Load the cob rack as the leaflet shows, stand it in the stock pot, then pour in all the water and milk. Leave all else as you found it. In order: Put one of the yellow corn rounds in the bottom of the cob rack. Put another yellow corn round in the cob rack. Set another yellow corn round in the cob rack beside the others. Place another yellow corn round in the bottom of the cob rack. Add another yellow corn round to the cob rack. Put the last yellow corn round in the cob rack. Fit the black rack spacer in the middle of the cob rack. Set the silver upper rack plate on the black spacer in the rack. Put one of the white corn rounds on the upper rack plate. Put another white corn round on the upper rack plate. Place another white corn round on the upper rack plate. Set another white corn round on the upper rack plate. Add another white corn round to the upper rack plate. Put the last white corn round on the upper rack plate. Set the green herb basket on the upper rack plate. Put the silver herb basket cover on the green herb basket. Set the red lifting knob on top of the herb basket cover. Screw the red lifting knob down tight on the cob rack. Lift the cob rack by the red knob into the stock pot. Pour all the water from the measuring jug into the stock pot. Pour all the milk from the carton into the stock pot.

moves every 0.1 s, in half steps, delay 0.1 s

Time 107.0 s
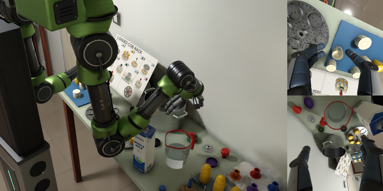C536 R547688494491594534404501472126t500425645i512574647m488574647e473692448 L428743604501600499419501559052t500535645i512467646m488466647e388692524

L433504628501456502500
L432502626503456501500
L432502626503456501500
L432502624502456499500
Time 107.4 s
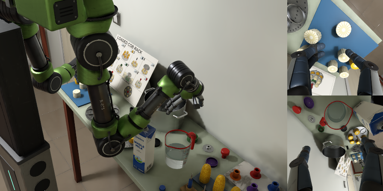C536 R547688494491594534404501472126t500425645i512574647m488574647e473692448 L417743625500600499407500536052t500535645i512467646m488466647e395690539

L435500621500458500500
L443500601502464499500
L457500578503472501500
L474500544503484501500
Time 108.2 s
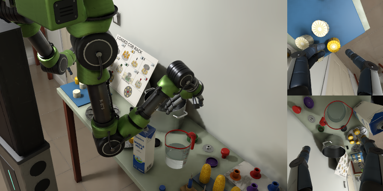C536 R547688494491594534404501472126t500425645i512574647m488574647e473692447 L404744649500600500400500508052t500535645i512467646m488466647e398681564

hold
L504514499
L506528498
L506540498
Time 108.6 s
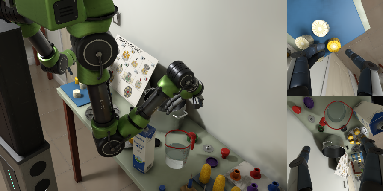C536 R547688494491594534404501472126t500425645i512574647m488574647e473692448 L404745649500600500400500508052t500535645i512467646m488466647e398681565

L504542499t500496500i500504500m500504500
L501538497t500495500m500505500
L499532498t500495500i500505500m500505500
L499518496t500495500i500504500m500505500
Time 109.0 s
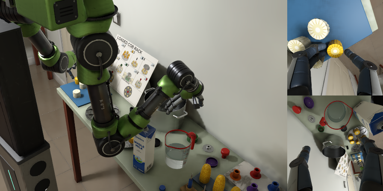C536 R547688494491594534404501472126t500425645i512574647m488574647e473692448 L405752649500600500400500508045t500532645i512470646m488469647e399680566

Lt500495500i500505500m500505500
L499500498t500495500i500504500m500505500
Lt500501500i500504500m500501500
Lt500497499i500502500m500503499
L499494498t500491497i500505498m500506498
L499474498t500486496i500508498m500510497
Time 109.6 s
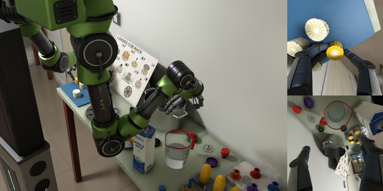C536 R547688494491594534404501472126t500425645i512574647m488574647e473692448 L405754649500600500400500508038t500529646i512474647m488473647e399680567

L501448496t500486496
L505418484501504502500i500509498m500510498
L515402466501510502500t500488497
L534420433500522500500
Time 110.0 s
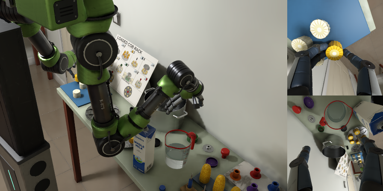C536 R547688494491594533404501472126t500425645i512574647m488574647e473692448 L405747649500600500400500509035t500526645i512474646m488474646e399681565

L550450405500530500500m500511497
L562482382500538500500
L564496375500540500500
L566502375500540500500
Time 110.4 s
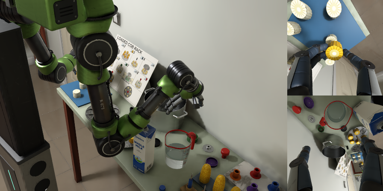C536 R547688494491594533404501472126t500425645i512574647m488574647e473692448 L413737635500600501403500524035t500526645i512474646m488474647e398687551

L564502375498540501500
L564502375498540501500
L564502375497540499500
L565502377499540498500
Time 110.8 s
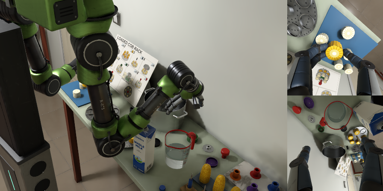C536 R547688493491594534404501472126t500425645i512574647m488574647e473692448 L424737614499600501411499546035t500526645i512474646m488474647e394691534

L565502377499540498500
L565502377499540498500
L566502375497540499500
L566502377497540499500
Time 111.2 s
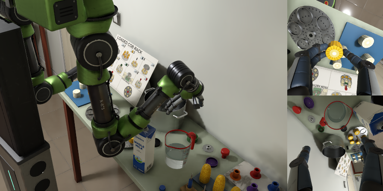C536 R547688493491594534404501472126t500425645i512574647m488574647e473692448 L436738593500600501425499566035t500526645i512474646m488474647e387692522

L566502377497540499500
L565502377497540499500
L565502377498540501500
L564502375498540501500
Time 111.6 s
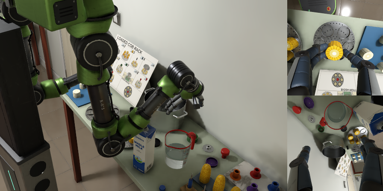C536 R547688493491594534404501472126t500425645i512574647m488574647e473692448 L447738573500600501442499582035t500526645i512474646m488474647e381692519

L566502377499540498500
L566502377497540499500
L566502377497540499500
L566502377497540499500
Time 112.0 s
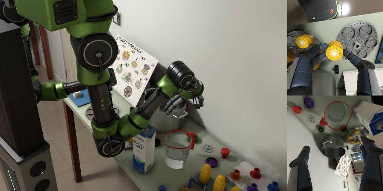C536 R547688493491594534404501472126t500425645i512574647m488574647e473692448 L459738552500600501463499593035t500526645i512474646m488474647e381692520

L566504377497540499500
L568510376497538499500
L563516380498538501500
L555520399498532501500
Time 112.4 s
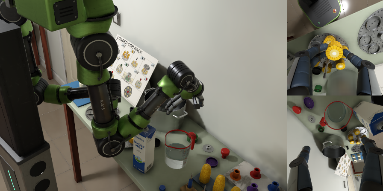C536 R547688493491594534404501472126t500425645i512574647m488574647e473692448 L470739531500600501486499599035t500526645i512474646m488474647e387692521

L541518422497524499500
L524512455497514499500
L510506478
hold
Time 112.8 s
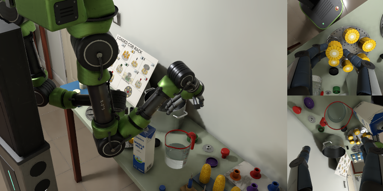C536 R547688493491594534404501472126t500425645i512574647m488574647e473692448 L478742516499600500502500600035t500526645i512474646m488474647e394692519

hold
hold
hold
hold
L496498501
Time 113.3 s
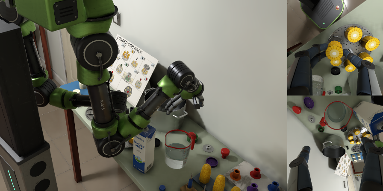C536 R547688493491594534404501472126t500425645i512574647m488574647e473692448 L479743516500600500503500600035t500526645i512474646m488474647e395692519

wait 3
L498500501
hold
Lt500489497i500510497
L498506501
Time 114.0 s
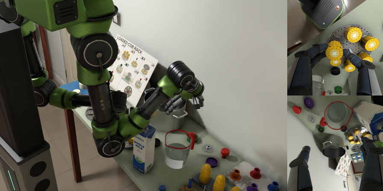C536 R547688493491594534404501472126t500425645i512574647m488574647e473692448 L478743516500600500503500600035t500526645i512474646m488474647e394692519

L496520501
L496534501
L496542501
L498542501501500497500
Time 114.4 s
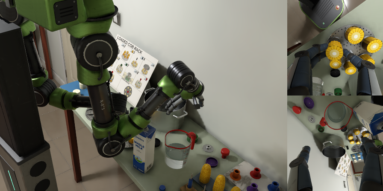C536 R547688493491594534404501472126t500425645i512574647m488574647e473692448 L478747516500600500503500600035t500526645i512474646m488474647e394692519

L498534501
L497524499t500494499i500505499m500506499
L497514499t500501500i500501500m500501500
Lt500501500i500498500m500498500
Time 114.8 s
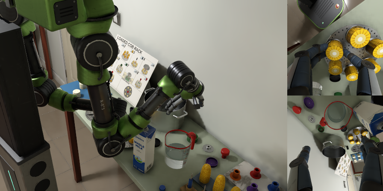C536 R547688493491594534404501472126t500425645i512574647m488574647e473692448 L478752516500600501503499600036t500527645i512474646m488473647e394692519

Lt500502500i500497500m500497500
L498488501t500503500i500496500m500496500
L496466501i500496500m500496500
L496436508t500498500i500502500m500502500
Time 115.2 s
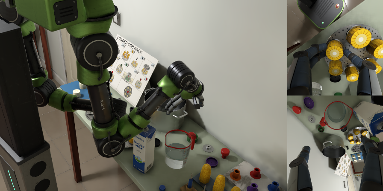C536 R547688493491594534404501472126t500425645i512574647m488574647e473692448 L478752516500600500503500600042t500530645i512471646m488470647e394692519

L495410518500502500500t500492499i500507499m500508499
L491412547t500496500i500504500m500505500
L488442583t500497500i500502500
L484478612501502502500t500493498i500506499m500506498
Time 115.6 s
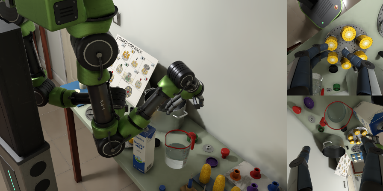C536 R547688493491594534404501472126t500425645i512574647m488574647e473692448 L478738521501600500504500600033t500525645i512475646m488475646e393692520

L481502627t500501501i500500501m500501500
L485510633500504500500i500499501
L491514633
L509514629502504499500
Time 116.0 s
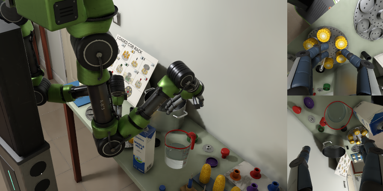C536 R547688494491594534404501472126t500425645i512574647m488574647e473692448 L475738542500600499505501600032t500525646i512476647m488476646e389692521

L532516622m500499500
L555516615502504499500
L571518608
L571516593
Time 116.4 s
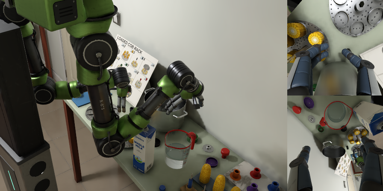C536 R547688493491594534404501472126t500425645i512574647m488574647e473692448 L481741563500600499507501600034t500526646i512475647m488475646e395692523

L561512575502502499500
L541506550
hold
hold
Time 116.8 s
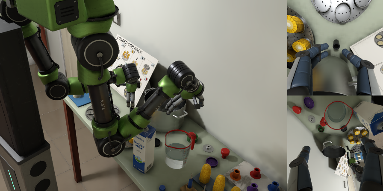C536 R547688494491594534404501472126t500425645i512574647m488574647e473692448 L491743575499600500508500600034t500526646i512475647m488475646e408689529

L498498501501500497500
hold
hold
L498514501
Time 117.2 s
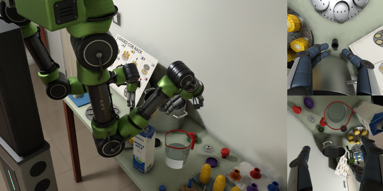C536 R547688493491594534404501472126t500425645i512574647m488574647e473692448 L491743576500600500508500600034t500526646i512475647m488475646e408689529

L496528501
L494542502
L494544500
L496540499
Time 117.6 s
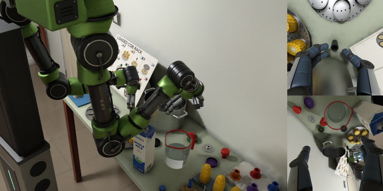C536 R547688493491594534404501472126t500425645i512574647m488574647e473692448 L491748576500600500508500600034t500526646i512475647m488475646e408689529

L497532499
hold
L500508500
hold
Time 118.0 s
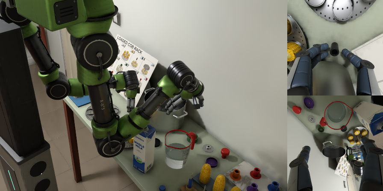C536 R547688493491594534404501472126t500425645i512574647m488574647e473692448 L491753576500600500508500600034t500526646i512475647m488475646e408689529

Lt500495500i500505500m500504500
Lt500494500m500505500
Lt500494500i500506500
Lt500494500i500506500m500505500
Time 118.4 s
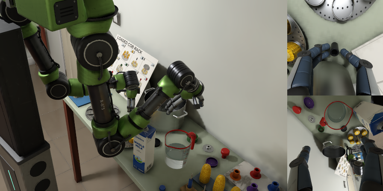C536 R547688493491594534404501472126t500425645i512574647m488574647e473692448 L491753576500600500508500600026t500522646i512479647m488479646e408689529

Lt500494500i500506500m500505500
Lt500494500i500506500m500505500
Lt500499500i500506500m500505500
Lt500495498i500504498m500503499
Lt500489495i500507496m500506497
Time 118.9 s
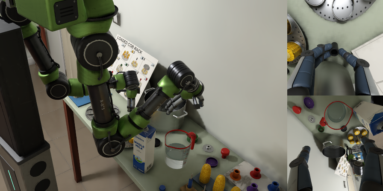C536 R547688493491594534404501472126t500425645i512574647m488574647e473692448 L491753576500600500508500600016t500517647i512484648m488483647e408689529

Lt500485493i500509495m500508496
L497496499t500486494
L497478497i500510497m500510497
L496458489500502500500t500488496
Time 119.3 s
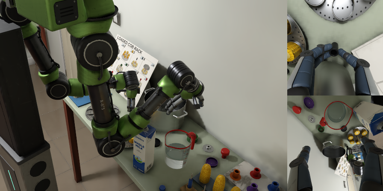C536 R547688493491594534404501472126t500425645i512574647m488574647e473692448 L491753576500600500508500600014t500515645i512484646m488483646e408689529

L494434468
L491418444500504500500
L487410424500506500500
L484408415500506500500
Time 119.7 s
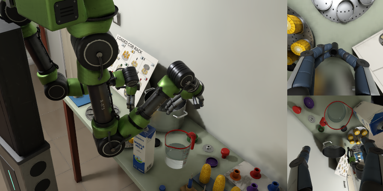C536 R547688494491594534404501472126t500425645i512574647m488574647e473692448 L491744572500600500509500600014t500515645i512484647m488483646e406690528

L485408412500506500500
L485410412500506500500
L487412412498506501500
L487418410498506501500
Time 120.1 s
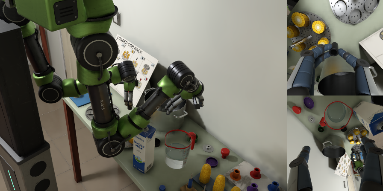C536 R547688493491594534404501472126t500425645i512574647m488574647e473692448 L488729557501600501513499599014t500515645i512484647m488483646e402691524

L484438400498506501500
L484464394498508501500
L484490407
L488504428t500489496i500511496
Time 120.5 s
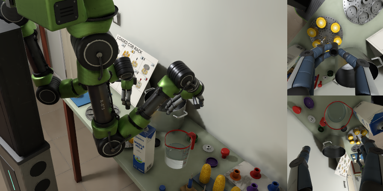C536 R547688493491594534404501472126t500425645i512574647m488574647e473692448 L486717541501600501517499599014t500515645i512484647m488483646e402691521

L491508459500502500500
hold
hold
hold
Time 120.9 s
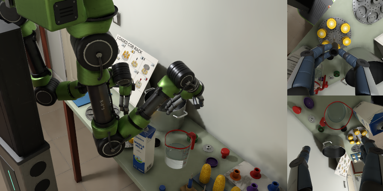C536 R547688493491594534404501472126t500425645i512574647m488574647e473692448 L485718531501600501519499598014t500515645i512484647m488483646e400691520

hold
L496506501496500501500
L494512502492500500500
L495520504
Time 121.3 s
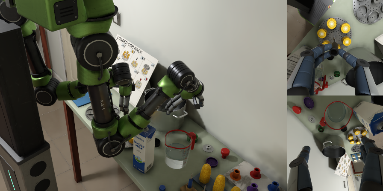C536 R547688493491594534404501472126t500425645i512574647m488574647e473692448 L485719531500600500519500598014t500515645i512484647m488483646e400691520

L494524502
L496530501
L497538499
L497548499
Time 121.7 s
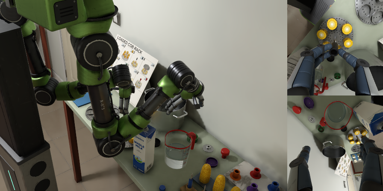C536 R547688493491594534404501472126t500425645i512574647m488574647e473692448 L485723532500600497519503598014t500515645i512484647m488483646e399691521

L497556499
L496550501
L498540501
L498530501
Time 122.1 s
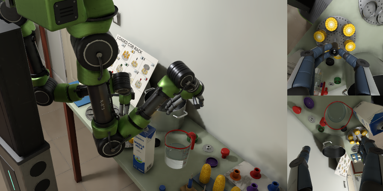C536 R547688493491594534404501472126t500425645i512574647m488574647e473692448 L485732531500600497519503598014t500515645i512484647m488483646e397692521

L497530499
L497540499
L497552499
L496560501
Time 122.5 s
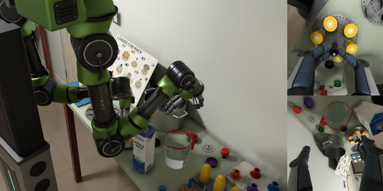C536 R547688493491594534404501472126t500425645i512574647m488574647e473692448 L485738531500600497519503598014t500515645i512484647m488483646e396692521

L496560501
L496548499
L496534499
L496518499
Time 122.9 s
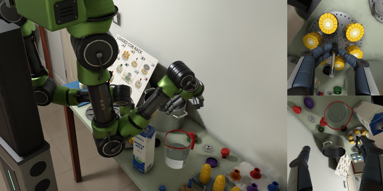C536 R547688493491594534404501472126t500425645i512574647m488574647e473692448 L485748532500600497519503598014t500515645i512485647m488483646e395692521

hold
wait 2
Lt500492497i500508497m500508497
Lt500497499i500503499m500503499
Lt500501500i500499500m500499500
